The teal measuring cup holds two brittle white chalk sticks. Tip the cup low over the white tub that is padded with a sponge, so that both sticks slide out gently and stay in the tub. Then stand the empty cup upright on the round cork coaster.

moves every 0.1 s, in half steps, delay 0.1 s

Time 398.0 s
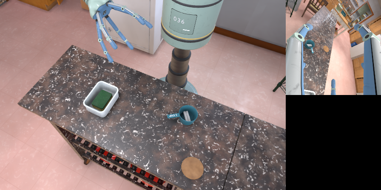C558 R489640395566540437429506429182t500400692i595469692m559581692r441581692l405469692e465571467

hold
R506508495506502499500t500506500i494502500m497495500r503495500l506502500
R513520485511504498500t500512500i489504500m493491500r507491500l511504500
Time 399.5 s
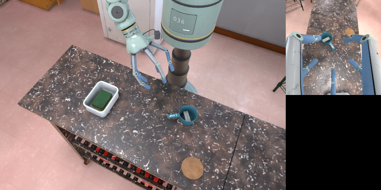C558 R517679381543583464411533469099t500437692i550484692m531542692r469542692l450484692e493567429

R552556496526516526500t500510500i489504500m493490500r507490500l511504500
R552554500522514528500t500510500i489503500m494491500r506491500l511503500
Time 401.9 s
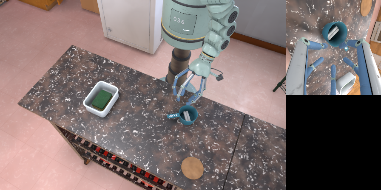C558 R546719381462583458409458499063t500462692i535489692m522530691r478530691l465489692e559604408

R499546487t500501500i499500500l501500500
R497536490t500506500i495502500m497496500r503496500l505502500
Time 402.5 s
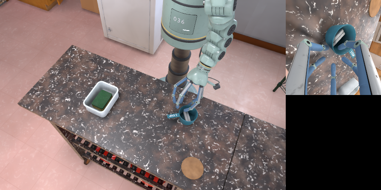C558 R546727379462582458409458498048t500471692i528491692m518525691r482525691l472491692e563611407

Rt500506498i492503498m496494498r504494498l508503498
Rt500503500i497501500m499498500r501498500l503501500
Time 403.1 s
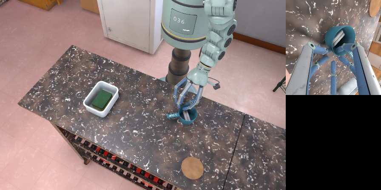C558 R546727379462582458409458498024t500484692i518494692m511515691r489515691l484495692e563611407

Rt500502500i502499499m497497500r502497500l503501500
Rt500503498i492503497m497496498r503497498l505502498
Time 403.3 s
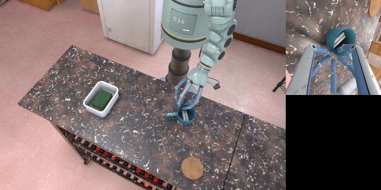C558 R545727379462582458409458498020t500485691i519494692m510514692r490514692l486495691e563611407

Rt500510497i482506495m492489495r508489495l513504495
Rt500509497i483505495l512504495
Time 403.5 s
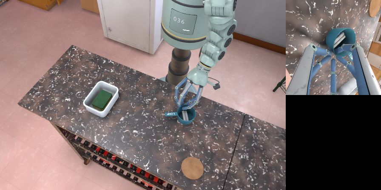C558 R545727379462582458409458498009t500490690i515495691m506509689r493509689l492497689e563611407

Rt500507497i484505494m494492496r506492496l510503496
Rt500506497i483505493m496494497r505493496l509503496
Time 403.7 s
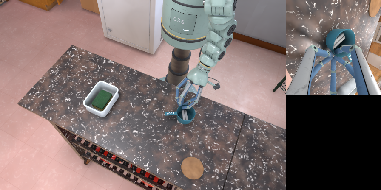C558 R546727379462582458409458498003t500492689i514495691m504506688r495507688l494498689e563611407

Rt500508497i481506492m495493496r506491496l511504495
Rm495493497
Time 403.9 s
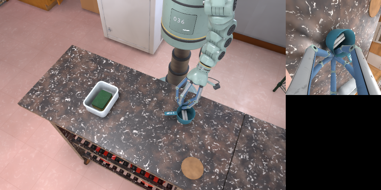C558 R546727379462582458409458498002t500493689i514496691m504505687r495507688l494498688e563611407

Rt500508497i481506492r507491496l512504495
Ri480506492m495493496
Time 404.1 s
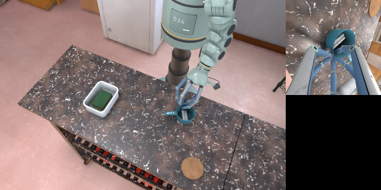C558 R546727379462582458409458498001t500493689i514496691m503504687r495507689l494498688e563611407

Rm495493496r507490495
R500498500500498500500t500509496i479507491m494492496r508489494l513504494
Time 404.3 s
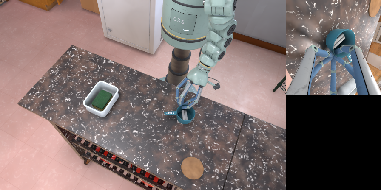C558 R546727379462582458409458498001t500493689i513496691m503504687r495507689l494498689e563611407

R500490500503494502500m494492496
R497478500505490504500l514505494
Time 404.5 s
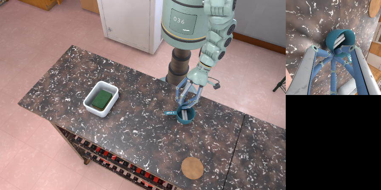C558 R546726379463583458410457496000t500493689i513496691m502503687r495507689l494498689e563611407

R494460498509482509500t500510496i478507491m494492496r509488494
R486446495511474513500i478507490m494492495l515505493
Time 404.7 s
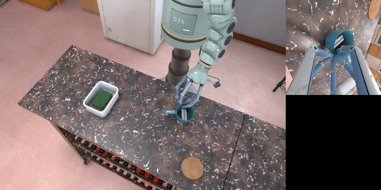C558 R545721378463583458412454487000t500494689i513496692m502503687r495507689l494498689e561607406

R476438495512472514500t500511495i477508489m493491495r510487493l516505492
R465440494514470515500m493490494r510486492
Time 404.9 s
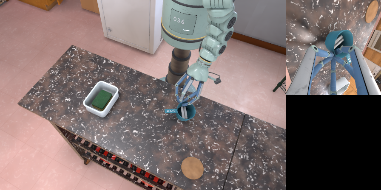C558 R543716378463583458415451478000t500494689i513496691m502503687r495507689l494498689e558600406

R453442491514470515500
R443446491513470517500
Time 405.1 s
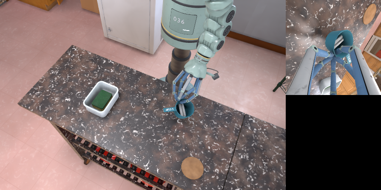C558 R537708377464583457423448463000t500494689i513496691m502503687r495506689l494498689e555593406

R427450489513470517500i476508489l517505492
R417454489513470517500
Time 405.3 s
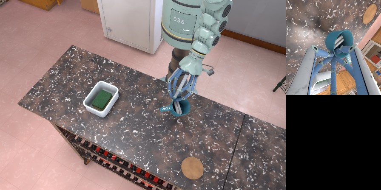C558 R531704376464583457429446455000t500494689i513496691m502503687r495506689l494498689e552587406

R407458492513472517500
R403462494516474516500
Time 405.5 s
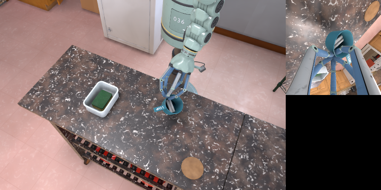C558 R521700375464583457438444445000t500494689i513496691m502503687r495506689l494498689e546582407

R399466496514474518500
R400472499513474517500
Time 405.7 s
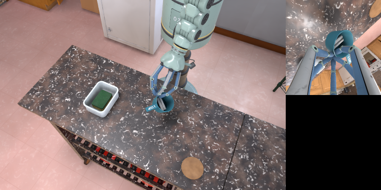C558 R510696375463583458447444436000t500494689i513496691m502503687r495506689l494498689e541578409

R399476504513474517500
R398478505514474518500
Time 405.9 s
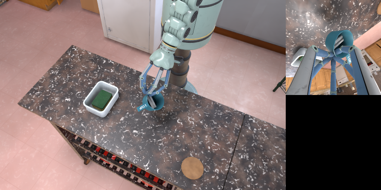C558 R497693375462583458460445427000t500494689i513496691m502503687r495506689l494498689e534576410

R398482508513474519500
R397486512513476519500
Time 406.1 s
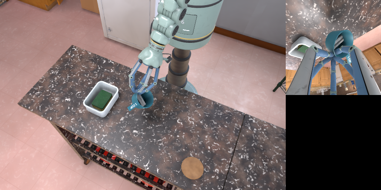C558 R488691376461582459468446422000t500494689i513496691m502503687r495506689l494498689e528575412

R396490514513476519500
R397494512512476521500
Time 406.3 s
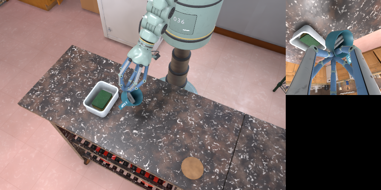C558 R474690378459581459482449416000t500494689i513496691m502503687r495506689l494498689e521575414

R399500516512478521500
R400504522514478522500
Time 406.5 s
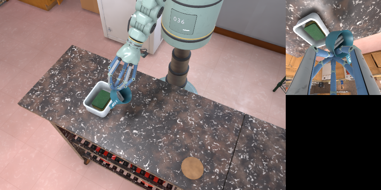C558 R466690379457581459491451413000t500494689i513496691m502503687r495506689l494498689e515576416

R399506521512478524500
R400508522512480524500
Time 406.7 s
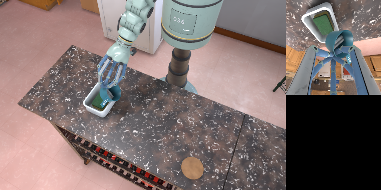C558 R455690382454579459502455411000t500494689i513496691m502503687r495506689l494498689e509579418

R402510523511482525500
R409510521508482526500
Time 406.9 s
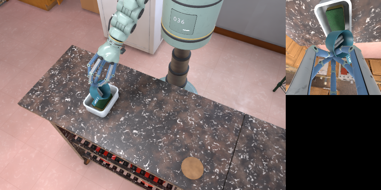C558 R444691384450577460512460409000t500494689i513496691m502503687r495506689l494498689e504583420

R439512516508486520500
R471508506505492514500
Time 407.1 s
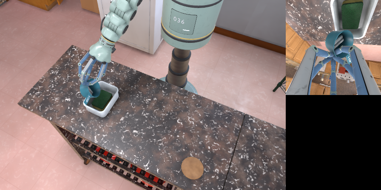C558 R436693386447574459520465409000t500494689i513496691m502503687r495506689l494498689e501587422

R490502500501496508500
R497500500
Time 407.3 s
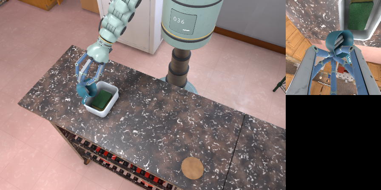C558 R435693386445573459523466409000t500494689i513496691m502503687r495506689l494498689e501588423

hold
hold
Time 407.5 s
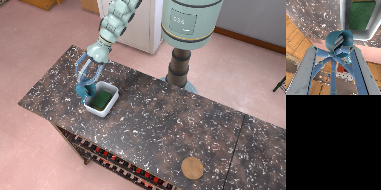C558 R435693386445573459523466409000t500494689i513496691m502503687r495506689l494498689e501589423

R504500498505498506500
R505504496508494513500
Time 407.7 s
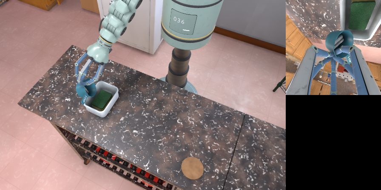C558 R435693386444572459524468409000t500494689i513496691m502503687r495506689l494498689e503589422

R511510495512490521500e548532485
R515516493516488526500e548542481
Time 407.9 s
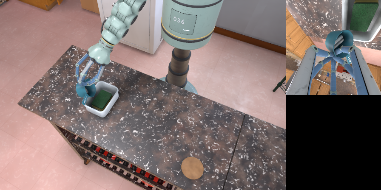C558 R436694385441570460530473408000t500494689i513496691m502503687r495506689l494498689e507592421

R521522491516486529500e548546478
R526526492515488531500e543550472
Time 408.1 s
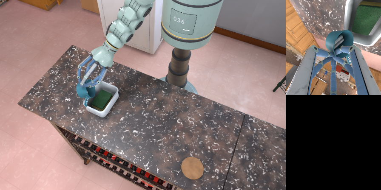C558 R438696384434565461539484409000t500494689i513496691m502503687r495506689l494498689e512597418

R528522495513490534500e542550466
R528518498511492535500e540554465
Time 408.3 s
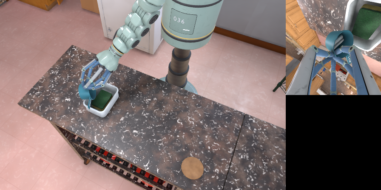C558 R440698384430560461542491410000t500494689i513496691m502503687r495506689l494498689e516603415

R531516498509494536500
R531514498506496536500
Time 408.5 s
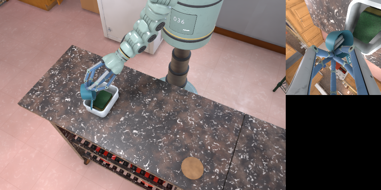C558 R444699383422550461545502411000t500494689i513496691m502503686r495506689l494498689e521609412

R532518501503498537500
R532520501500498537500
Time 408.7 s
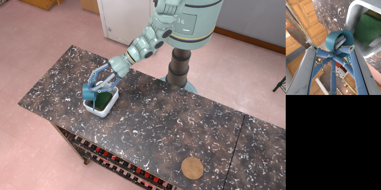C558 R446700383418542461546507411000t500494689i513496691m502503686r495506689l494498689e525617409

R532520503498500538500m493491495
R530516502495500538500
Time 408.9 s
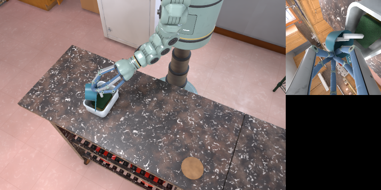C558 R449701384413531461544513411000t500494689i513496691m502503686r495506689l494498689e528627409

R523512502495500531500
R515510503495500521500
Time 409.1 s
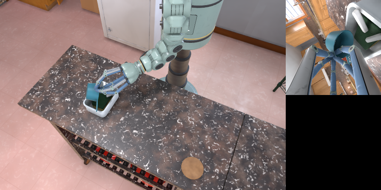C558 R451702384410519461542517411000t500494689i513496691m502503686r495506689l494498689e530636409

R509504501496500512500
hold
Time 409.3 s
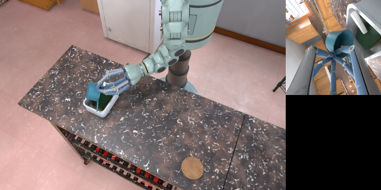C558 R452702384409514461541518411000t500494689i513496691m502503686r495506689l494498689e530640409

hold
hold
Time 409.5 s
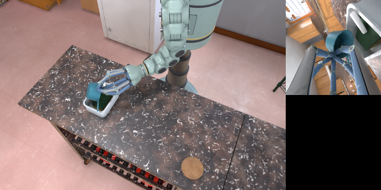C558 R452702384409514461541518411000t500494689i513496691m502503686r495506689l494498689e530640410

R481490499
R462480498498500499500
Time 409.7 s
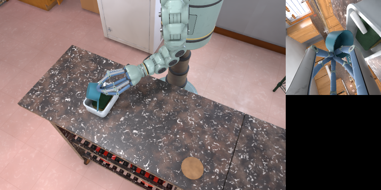C558 R451701384409514461541518411000t500494689i513496691m502503686r495506689l494498689e529639410

R458476500496502495500
R466476500494504491500
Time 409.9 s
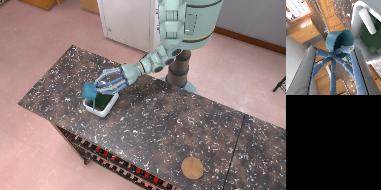C558 R446699384409515461541517410000t500494689i513496691m502503686r495506689l494498689e526636410

R470474501487508483500
R472472502483512476500
